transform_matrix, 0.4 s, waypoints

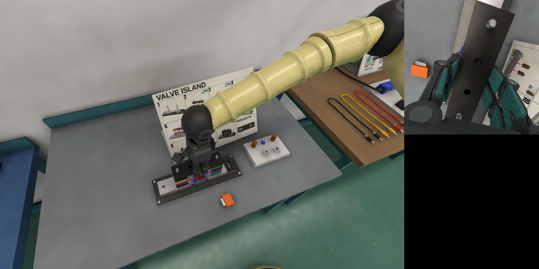R 681 -256 966, 1 1 -100, 79 -61 0, 46. Base. Camera 527 -21 1544, 30 -49 -82, -85 -53 2
matrix: 0.607 0.795 0.011 0.681 0.795 -0.607 0.006 -0.256 0.012 0.005 -1.000 0.966; gripper: 0.046
base: 0.000 0.000 0.000

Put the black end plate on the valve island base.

matrix: 0.600 0.800 0.010 0.682 0.800 -0.600 0.005 -0.256 0.010 0.005 -1.000 0.966; gripper: 0.068
